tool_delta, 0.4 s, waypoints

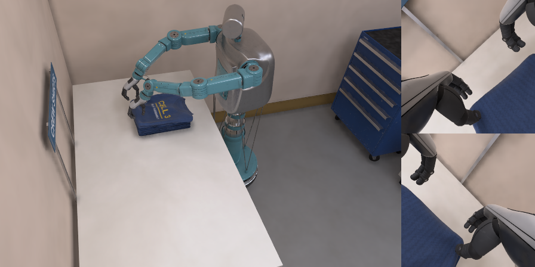R -377 1314 1658, 8 100 3, -94 9 -33, 40, tips 15 19 124, 21 75 126, 4 74 125. L -318 1313 1491, 8 100 3, 94 -9 33, 40, tips 15 -19 124, 21 -74 125, 4 -74 125. Base. Camera 2258, 3 70 72, 100 -4 0

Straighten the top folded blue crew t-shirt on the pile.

R499493457497500500499t500500500i500500500m500501500 L498508457504500500499t500500500i500500500m500500500 B500500500
